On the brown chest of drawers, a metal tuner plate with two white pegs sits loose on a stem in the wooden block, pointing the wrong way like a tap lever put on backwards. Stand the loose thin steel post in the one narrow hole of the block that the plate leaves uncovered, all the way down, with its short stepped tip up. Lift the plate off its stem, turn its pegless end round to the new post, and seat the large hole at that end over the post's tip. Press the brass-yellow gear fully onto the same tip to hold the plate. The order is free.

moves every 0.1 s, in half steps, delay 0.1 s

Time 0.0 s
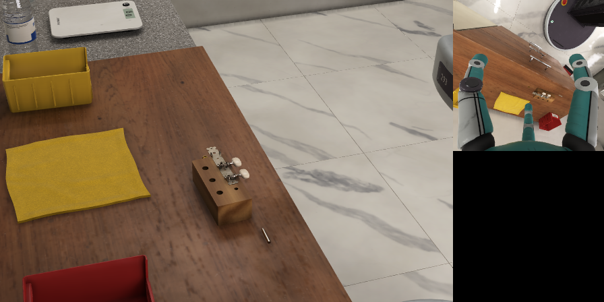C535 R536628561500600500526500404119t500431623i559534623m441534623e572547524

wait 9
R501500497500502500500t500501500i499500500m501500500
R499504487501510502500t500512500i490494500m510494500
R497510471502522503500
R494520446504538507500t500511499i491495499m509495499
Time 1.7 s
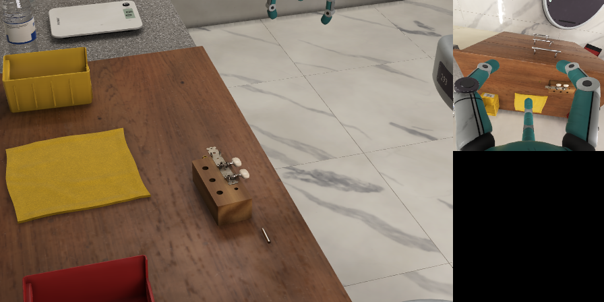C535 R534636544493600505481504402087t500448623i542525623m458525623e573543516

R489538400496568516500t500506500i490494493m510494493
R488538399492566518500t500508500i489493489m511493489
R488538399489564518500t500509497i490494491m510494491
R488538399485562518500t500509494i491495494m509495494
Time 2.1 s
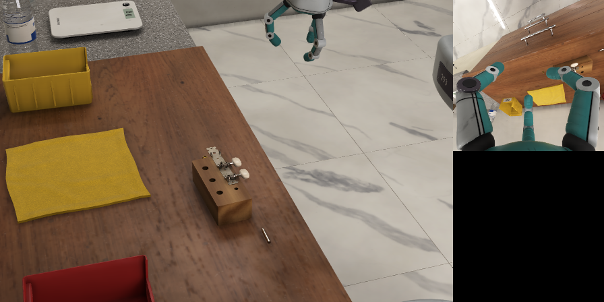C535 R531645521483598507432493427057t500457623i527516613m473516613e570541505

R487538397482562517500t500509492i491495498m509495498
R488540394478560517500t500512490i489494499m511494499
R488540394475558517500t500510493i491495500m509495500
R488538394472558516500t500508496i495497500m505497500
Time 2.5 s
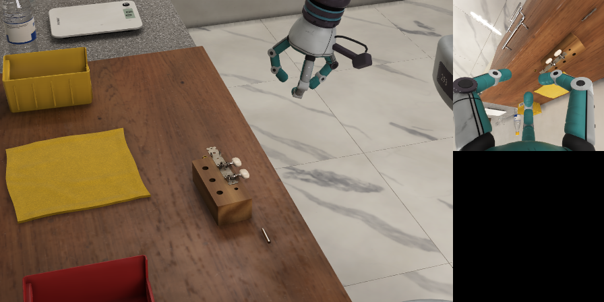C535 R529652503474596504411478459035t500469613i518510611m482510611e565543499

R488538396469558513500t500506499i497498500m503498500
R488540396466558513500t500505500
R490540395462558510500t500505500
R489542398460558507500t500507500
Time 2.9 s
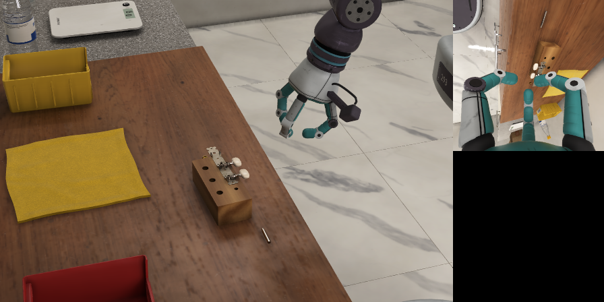C535 R525661481463593495407464512023t500477611i514508611m486508611e555552484

R486544404459558505500t500506500
R481550423461558504500t500503500
R477554444463554503500t500503498i495497497m505497497
R478548466471542503500t500500499i499500500m501500500
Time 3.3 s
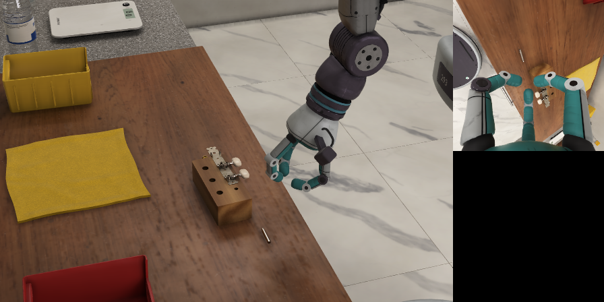C535 R521670466457590488421470553019t500483611i513508611m487508611e549560475

R484534484480528502500t500501500i501500500m499500500
R493518495t500501501
R498506501497504502500
R501500502
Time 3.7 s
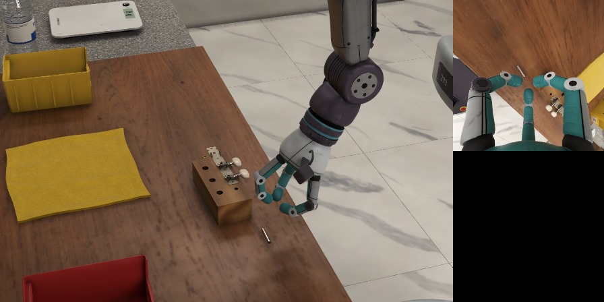C535 R518676463454587485432476569018t500484611i513508611m487508611e544569471

R501498502500500500500
hold
hold
R501500502
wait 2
R502500503
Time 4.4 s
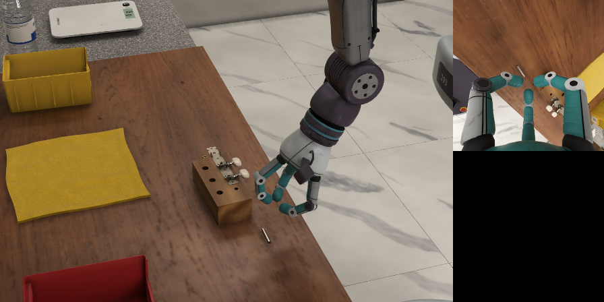C535 R518676463454587485432476569018t500484611i513508611m487508611e544569471

hold
hold
R499498503
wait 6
Ri491495502
hold
Ri491495501
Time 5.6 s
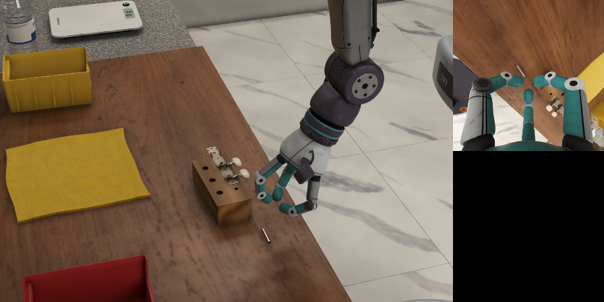C535 R518676463454587485432476569017t500484611i512507612m487508611e544569471

Ri493496501
Ri496498503
Ri499499504
Ri501501505
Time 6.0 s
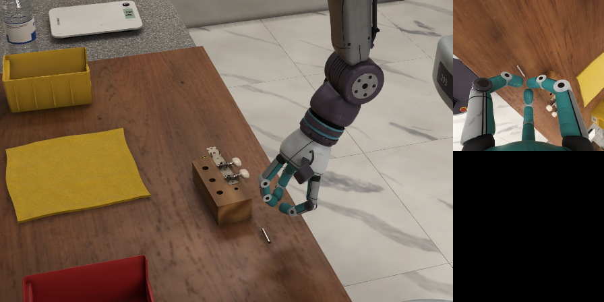C535 R518676463454587485432476569010t500485611i503502614m487508611e544569471

Ri503502505
Ri504503505
Ri504502504
hold
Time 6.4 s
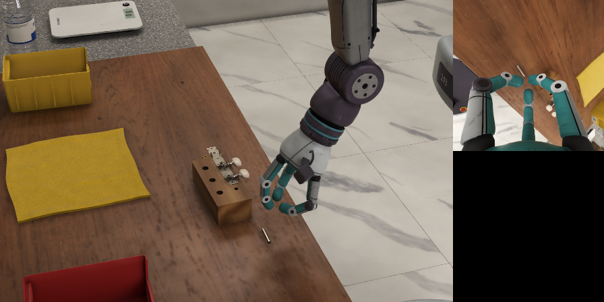C535 R518676463454587485432476569012t500485611i507504621m487508611e544569471

hold
R500506504
R497514506498502501500
R493522508
R493528511499504503500
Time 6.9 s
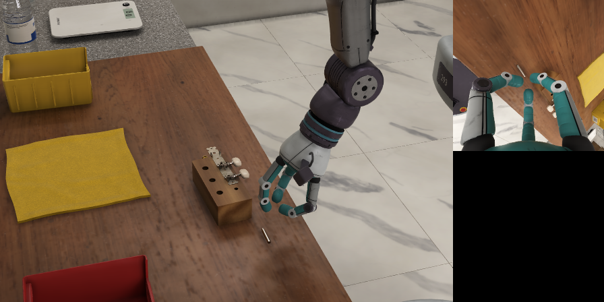C535 R518678463453587486433476570014t500485611i508505623m487508611e544571471

R491532512499504503500
R491532512499504503500
R493530511499504503500
R494526510
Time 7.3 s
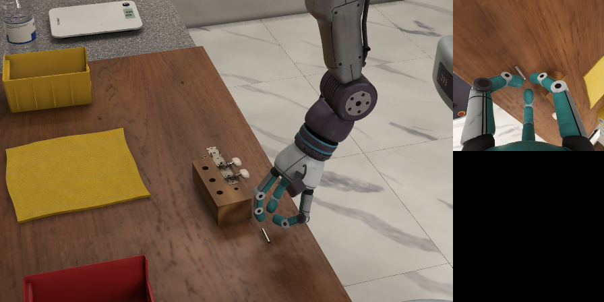C535 R516685465452586487435475572014t500485611i508505623m487508611e539580472

R496522509499502503500
R499516505
R499512503
R501512502
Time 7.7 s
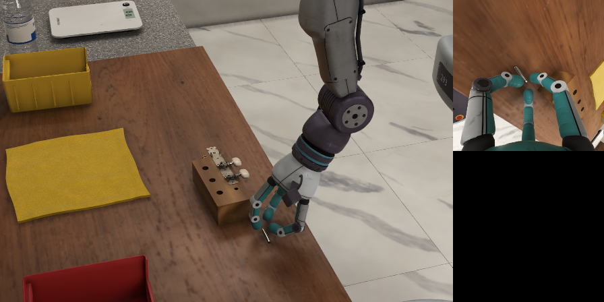C535 R515689467450586487436474573014t500485611i508505623m487508611e538584472

R501510502
R501506502
hold
hold
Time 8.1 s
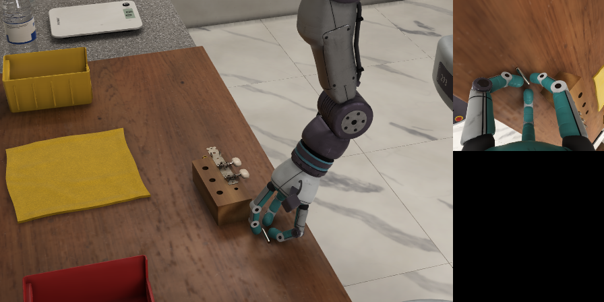C535 R515691466450586487436474573014t500485611i508505623m487508611e537586472

R502500503
R505498504
R507498505
R509498504
R510500506
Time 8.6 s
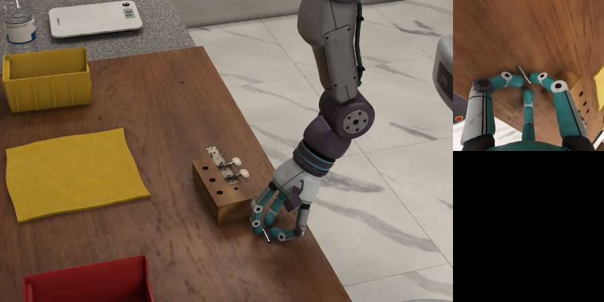C535 R515691467450586487436474573014t500485611i509505623m487508611e537586472

R510500506
R510498506
R510498506
R510500506
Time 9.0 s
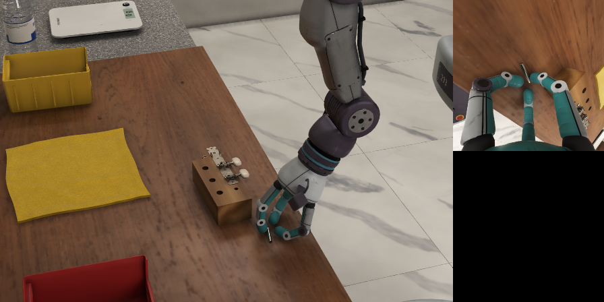C535 R518691468450586487436474573014t500485611i509505623m487508611e537586472

R510500506
R510498506
R509498504
R509500504
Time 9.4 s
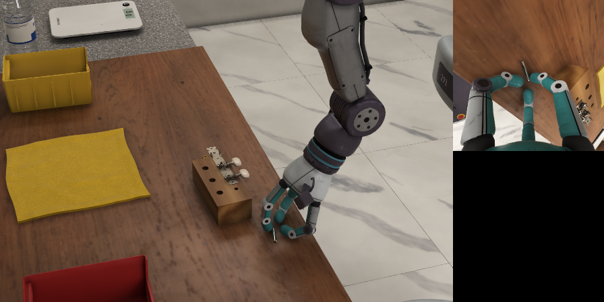C535 R520691468450586487436474573014t500485611i509505623m487508611e537587472

R509500504
R512500505
R512498505
R511498503
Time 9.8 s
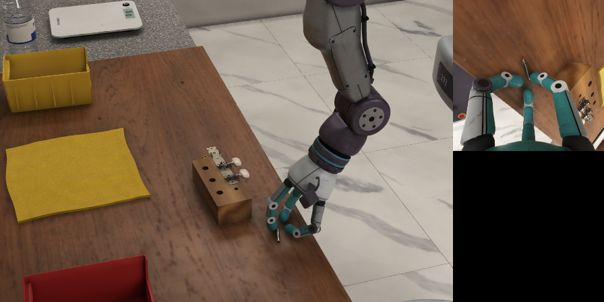C535 R522691469450586487436474573014t500485611i509505623m487508611e537587472

R508500502
R511500503
R511500503
R511500503
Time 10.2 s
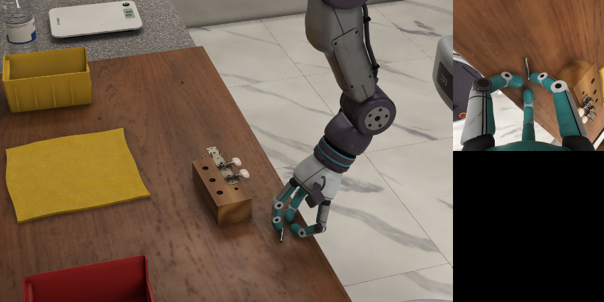C535 R524691469450586487436474573014t500485611i509505623m487508611e537588472

R510500501500498500500
R510498501
R510498501
R510500501
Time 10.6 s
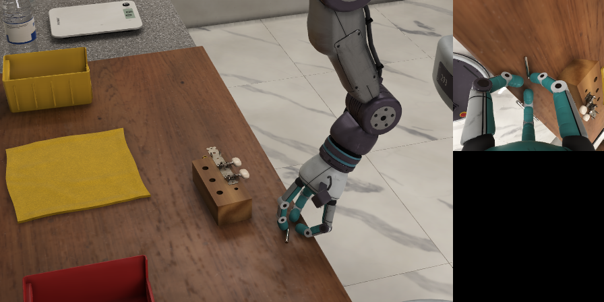C535 R526691469450586486436474572014t500485611i509505623m487508611e537588471

R512500500500498500500
R512500500
R510500501
R510498501500498500500
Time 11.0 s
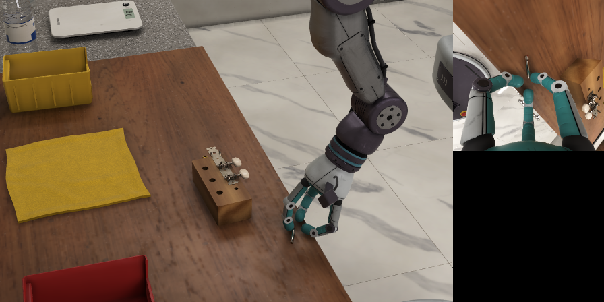C535 R528691468451586486435474571014t500485611i509505623m487508611e537589470

R510498501
R509500499
hold
R503500501
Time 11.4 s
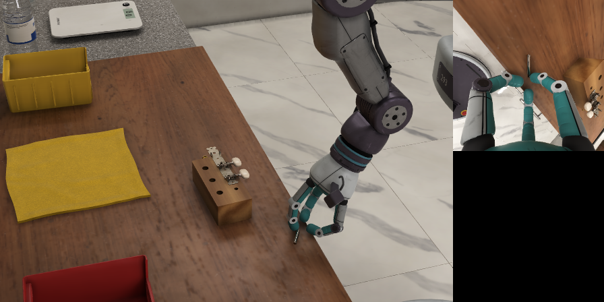C535 R530691468451586485434474571014t500485611i509505623m487508611e537590470

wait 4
R501498502
hold
hold
R501496502i501501495
R501492502t500498500i508504490m499501500
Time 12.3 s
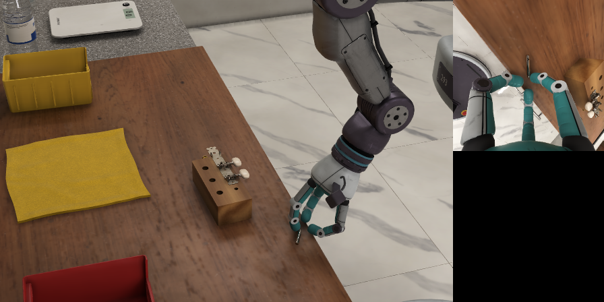C535 R530691468451586485434474571014t500485611i509505623m487508611e537590469

R496490498500498500500i507504490
R493490492i506503493
R490494487501496497500
R487496482501494497500
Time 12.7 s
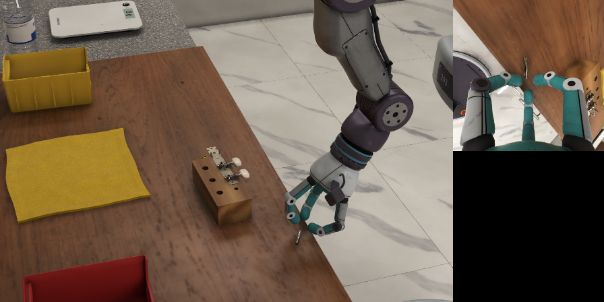C535 R529689467451586485433474570020t500483611i514508612m486508611e538587469

R486498480501494497500
R487500482501496497500
R489502485501496497500
R492504491
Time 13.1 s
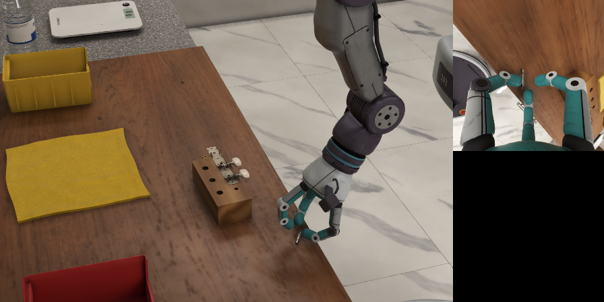C535 R527689463454587484430475567021t500483611i515509612m486508611e539585467

R498508497
R500508500
R501506502
R501506502
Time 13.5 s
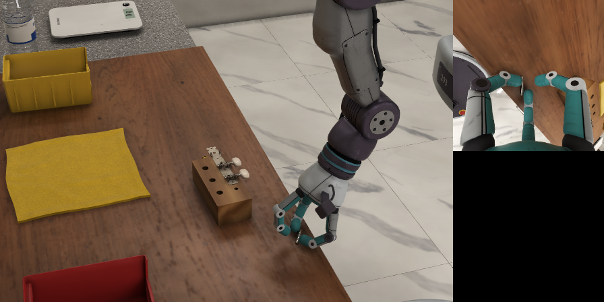C535 R526691462454587484429476566021t500483611i515509612m486508611e539586466

hold
hold
hold
R502500503t500505500i495497499m504498500
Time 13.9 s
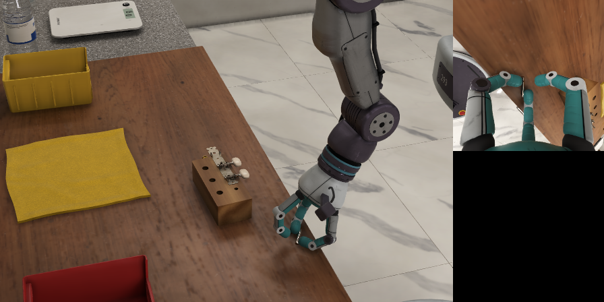C535 R526692461454587483429476566021t500483611i515509612m486508611e539586466

hold
R503500505t500501500i499499499m501500500
R503500505t500506496i491495494m509495494
R503500505t500513491i484491486m517490486
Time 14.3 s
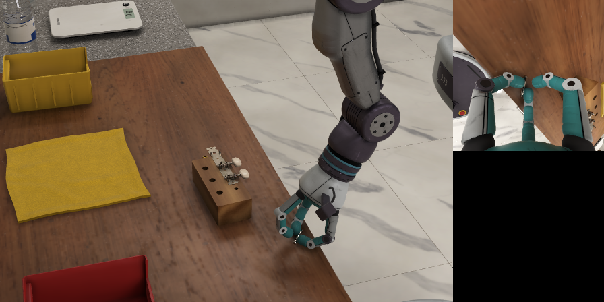C535 R526692462454587484429476566014t500486611i511506610m488507611e539587466

R503500505t500502499i496498498m504498498
R504500507t500505498i492495495m508495495
R507500508500502500500t500495505i505503505m495503505
hold
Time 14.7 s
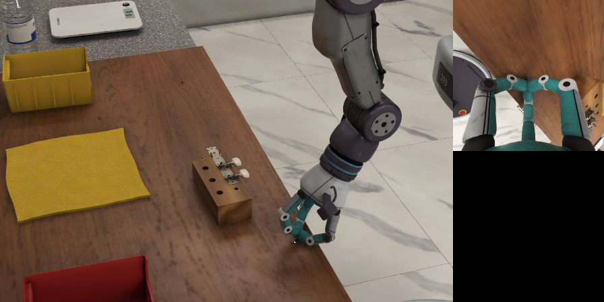C535 R527692462454587484430475567000t500492608i505503607m495503607e539587466

R503500505
Rt500496503m496503503
Rm496503503
R501500502t500499500m495503503
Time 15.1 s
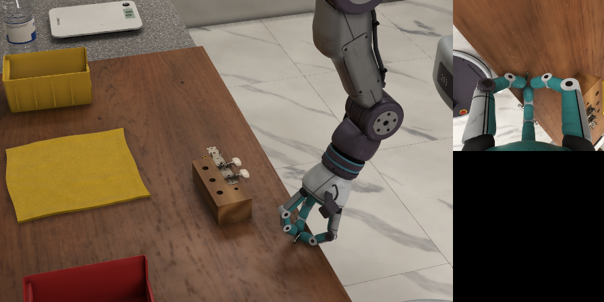C535 R527692463454587484430475567008t500488611i510506611m493504609e539587466

Rt500500499m495503504
hold
Rt500501500
hold
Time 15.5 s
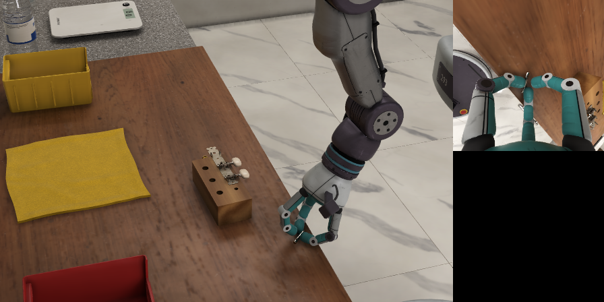C535 R527692463454587484430476567011t500488611i510506611m489506611e539587466

hold
R498500501m499501501
hold
hold
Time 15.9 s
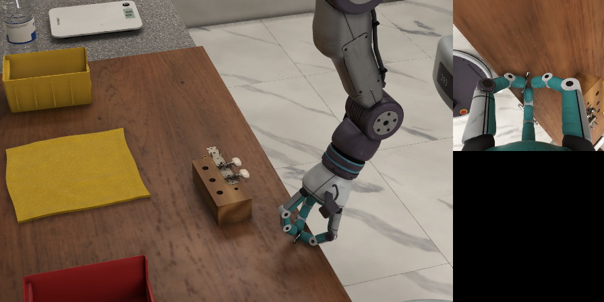C535 R527692463454587484430476567011t500489611i510506611m489506612e539587466

R502500503
R503500505m499500501
hold
hold
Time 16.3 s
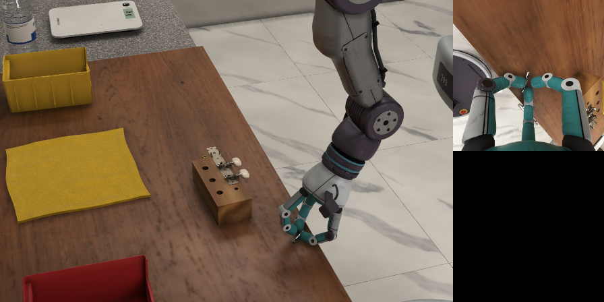C535 R527692463454587484430475567010t500489611i510506611m489506612e539587467

hold
R501502502m499500500
R501504502
R501504502
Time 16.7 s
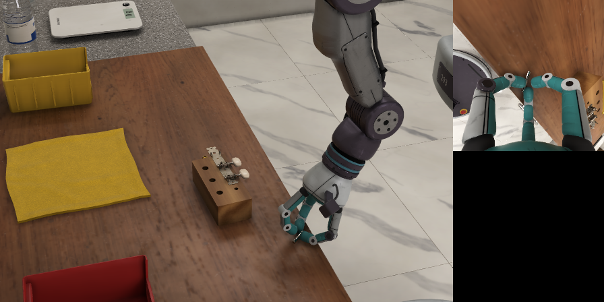C535 R527692463454587484430475567010t500489611i510506611m489506611e539587467

Rm500500501
Rt500499500
hold
Rt500504500i496498500m504498501
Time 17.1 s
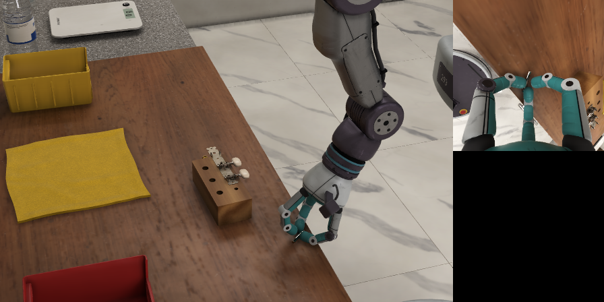C535 R527692464454587484430475567010t500489611i510506611m490506611e538587467

hold
R500504500i496497500m504498500
Rt500499500i496497500m499500500
Ri496497500
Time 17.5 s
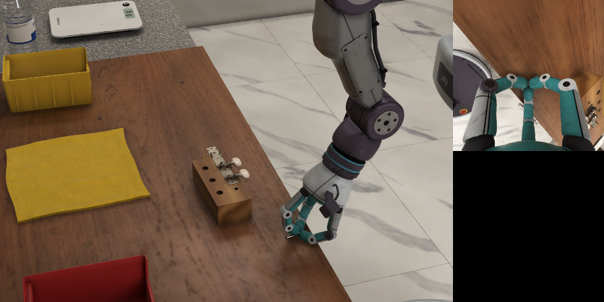C535 R528692464454587484430475567004t500491611i507504611m492504612e538588467

Rt500503498i498499498m503498498
Rt500505497i497498496m506497496
Ri497498497
Rt500504498i498499499
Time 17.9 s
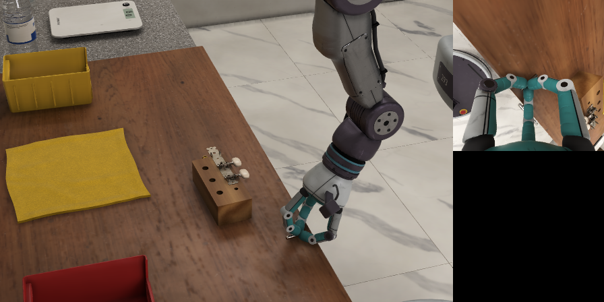C535 R527692464454587484430475567002t500491611i504503609m492505611e538588467

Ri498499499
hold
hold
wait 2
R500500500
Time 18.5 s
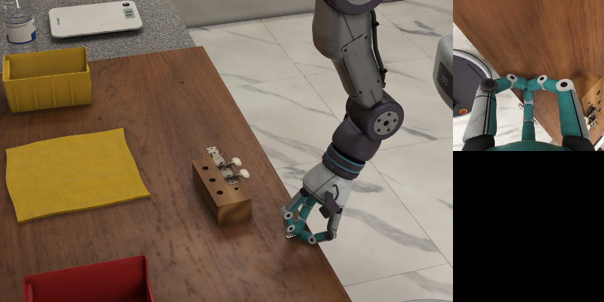C535 R527692464454587484430475567002t500491611i504502609m492505611e538588467

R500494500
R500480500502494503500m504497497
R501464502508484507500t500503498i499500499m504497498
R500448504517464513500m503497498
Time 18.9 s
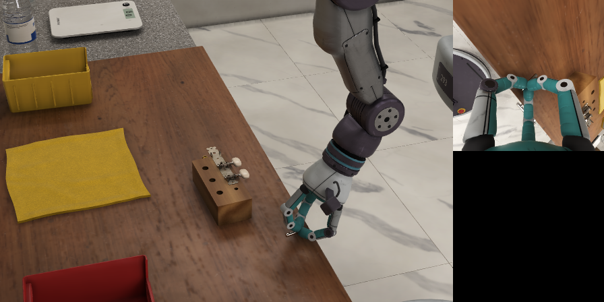C535 R527689463453587484428473564001t500491611i504502609m492504611e539586467

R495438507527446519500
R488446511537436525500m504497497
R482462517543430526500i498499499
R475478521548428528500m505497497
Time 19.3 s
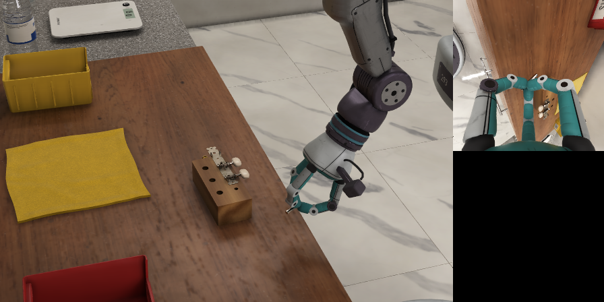C535 R526678465448584483416452524002t500492611i504502609m493504611e542576469

R473488525551430528500t500504498
R473492525553430527500
R473492525554432526500m505497496
R473490525556432525500
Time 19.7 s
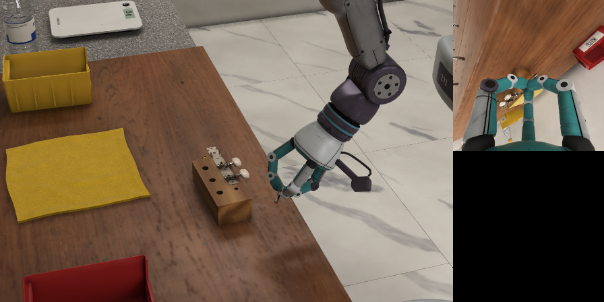C535 R519675470440578485434441454001t500492611i504502609m493504612e540575474

R473490525558434524500
R473492525561434525500
R474492527562436524500
R474492527564438523500
